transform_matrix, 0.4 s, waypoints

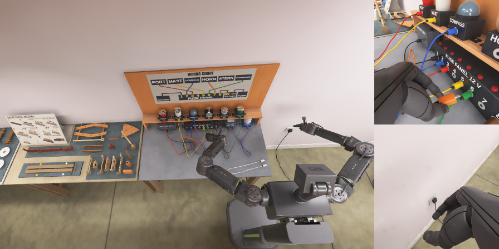R 613 -271 181, 43 47 -77, 34 -88 -34, 12, tips 12 22 105, 13 57 105, 6 37 62, -8 33 55, -18 33 50. L 613 378 109, 61 -16 -78, -16 -98 8, 3, tips 12 -26 105, 14 -46 106, 5 -38 52, -8 -36 47, -18 -36 43. Base. Camera -113 491 1538, 50 5 -87, -2 -100 -6
right matrix: 0.836 0.340 0.431 0.613 0.114 -0.875 0.470 -0.271 0.537 -0.344 -0.771 0.181; gripper: 0.012; thumb: 0.012 0.022 0.105; index: 0.013 0.057 0.105; middle: 0.006 0.037 0.062; ring: -0.008 0.033 0.055; little: -0.018 0.033 0.050
left matrix: 0.779 -0.162 0.605 0.613 -0.080 -0.984 -0.161 0.378 0.621 0.078 -0.780 0.109; gripper: 0.003; thumb: 0.012 -0.026 0.105; index: 0.014 -0.046 0.106; middle: 0.005 -0.038 0.052; ring: -0.008 -0.036 0.047; little: -0.018 -0.036 0.043
base: 0.000 0.000 0.000

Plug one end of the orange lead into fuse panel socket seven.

right matrix: 0.836 0.341 0.431 0.613 0.114 -0.875 0.471 -0.271 0.537 -0.344 -0.770 0.181; gripper: 0.013; index: 0.013 0.056 0.105
left matrix: 0.839 -0.004 0.544 0.667 0.044 -0.996 -0.075 0.355 0.542 0.087 -0.836 0.039; gripper: 0.000; thumb: 0.016 -0.051 0.095; index: 0.018 -0.023 0.094; middle: 0.005 -0.038 0.053; ring: -0.009 -0.035 0.048; little: -0.018 -0.035 0.043
